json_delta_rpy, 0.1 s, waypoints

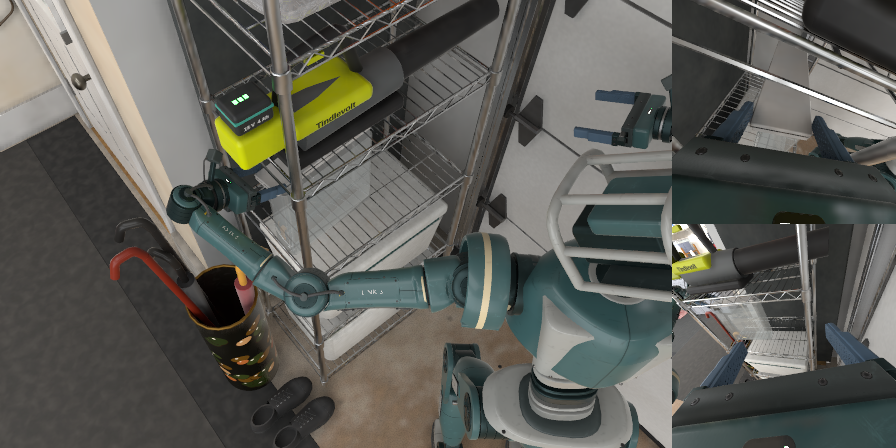R 401 2 428, 43 84 -32, 89 -46 0, 110. L 278 664 291, 67 -63 -38, -65 -75 12, 82. Camera -470 395 1284, 54 9 -84, 12 -99 -3

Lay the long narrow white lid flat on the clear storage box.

{"right": {"position": {"x": -0.2, "y": 0.0, "z": 0.0}}, "left": {"position": {"x": -1.7, "y": -8.2, "z": -7.0}, "rotation": {"roll": -0.1, "pitch": -0.2, "yaw": 0.4}, "grip": 0.66}}
